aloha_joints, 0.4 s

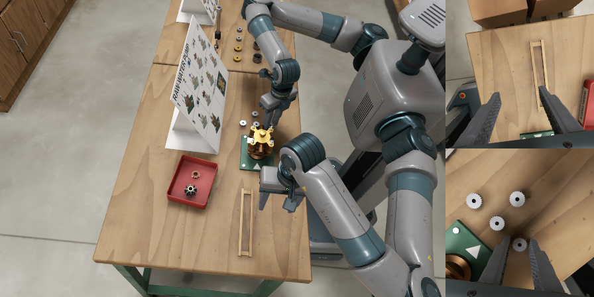R joints 98 17 -89 126 -82 88 -16, 412 -1 26, 0 0 -100, -82 -57 0, 33. L joints 111 69 -82 119 111 -110 -39, 451 396 171, 0 0 -100, 100 -6 0, 67. Torso joints 571. Base. Camera 633 735 944, -4 -56 -83, -100 -2 6
[1.935, 1.210, -1.427, 2.077, 1.931, -1.919, -0.689, 0.52, 1.710, 0.292, -1.561, 2.195, -1.440, 1.536, -0.272, 0.26, 0.571, 0.000, 0.000, 0.000]

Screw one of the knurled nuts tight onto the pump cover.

[1.935, 1.210, -1.427, 2.077, 1.931, -1.919, -0.689, 0.52, 1.692, 0.291, -1.575, 2.200, -1.466, 1.529, -0.266, 0.26, 0.571, 0.000, 0.000, 0.000]
